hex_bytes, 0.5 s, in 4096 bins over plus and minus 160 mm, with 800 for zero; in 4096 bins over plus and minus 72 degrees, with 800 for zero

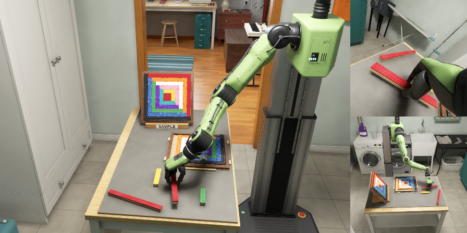R -3 895 1092, -4 100 -2, -100 -4 -6, 7, tips 15 30 124, 15 61 125, 6 43 69, -10 40 61. Base. Camera 946, 0 47 88, 100 0 0

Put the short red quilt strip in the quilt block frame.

6306A766770E85E466FFF8008008008008008008018027D880080D7E0800800800
